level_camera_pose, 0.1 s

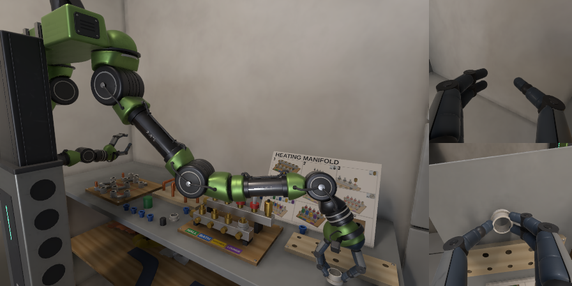R 322 431 522, -4 100 3, -80 -5 59, 24, tips 0 -19 144, 12 22 146, -12 22 146. L -491 196 1238, 50 -47 73, 26 88 39, 44, tips 0 31 145, 12 -30 147, -12 -30 147. Base. Camera 481, 0 17 99, 100 0 0
R580608380496600503420495559024t500500500i500500500m500500500 L377549560550453573526588539044t500500500i500500500m500500500 B500500500

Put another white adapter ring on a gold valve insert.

R574599391496600503416495554009t500519493i500483494m500484495 L377549560550453573526588538044
